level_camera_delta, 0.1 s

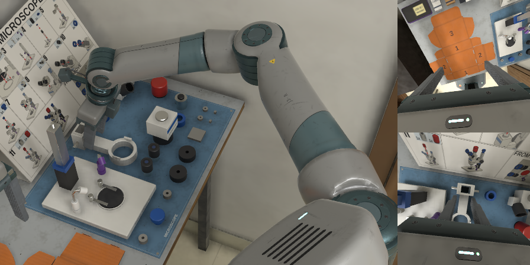R -255 1127 934, -22 97 9, 37 0 93, 44. L -342 876 494, 0 100 0, 55 0 84, 128. Base. Camera 1969, 0 77 64, 100 0 0

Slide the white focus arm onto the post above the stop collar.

R500520500500500500500 L500501500500500500500 B500500500
